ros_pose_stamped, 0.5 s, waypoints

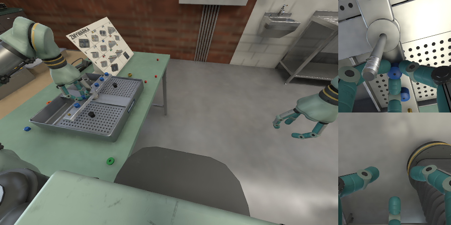R 411 -382 103, 0 0 -100, -87 50 0, 48, tips 0 -32 147, 28 16 147, -28 16 147. L 400 483 115, 0 0 -100, 26 -97 0, 14, tips 0 15 146, 13 -7 146, -13 -8 146. Base. Camera 99 15 472, 62 12 -78, 20 -98 0
right_pose: {position: {x: 0.4105, y: -0.3818, z: 0.1030}, orientation: {x: -0.501, y: 0.865, z: 0.001, w: 0.001}}
right_gripper: {position: 0.0480}
right_thumb: {thumb_x: 0.0000, thumb_y: -0.0319, thumb_z: 0.1468}
right_index: {index_x: 0.0280, index_y: 0.0157, index_z: 0.1470}
right_middle: {middle_x: -0.0277, middle_y: 0.0161, middle_z: 0.1469}
left_pose: {position: {x: 0.4003, y: 0.4826, z: 0.1153}, orientation: {x: -0.991, y: -0.130, z: 0.000, w: 0.001}}
left_gripper: {position: 0.0142}
left_thumb: {thumb_x: 0.0000, thumb_y: 0.0151, thumb_z: 0.1459}
left_index: {index_x: 0.0133, index_y: -0.0071, index_z: 0.1460}
left_middle: {middle_x: -0.0131, middle_y: -0.0076, middle_z: 0.1457}
base: {forward: 0.0000, left: 0.0000, turn_left: 0.000}

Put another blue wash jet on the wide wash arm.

right_pose: {position: {x: 0.4107, y: -0.3815, z: 0.1031}, orientation: {x: -0.501, y: 0.865, z: 0.002, w: 0.001}}
right_gripper: {position: 0.0484}
right_thumb: {thumb_x: 0.0000, thumb_y: -0.0323, thumb_z: 0.1467}
right_index: {index_x: 0.0281, index_y: 0.0158, index_z: 0.1470}
right_middle: {middle_x: -0.0285, middle_y: 0.0155, middle_z: 0.1468}
left_pose: {position: {x: 0.4005, y: 0.4828, z: 0.1153}, orientation: {x: -0.991, y: -0.131, z: 0.003, w: -0.003}}
left_gripper: {position: 0.0188}
left_thumb: {thumb_x: 0.0000, thumb_y: 0.0182, thumb_z: 0.1463}
left_index: {index_x: 0.0160, index_y: -0.0086, index_z: 0.1463}
left_middle: {middle_x: -0.0155, middle_y: -0.0091, middle_z: 0.1461}
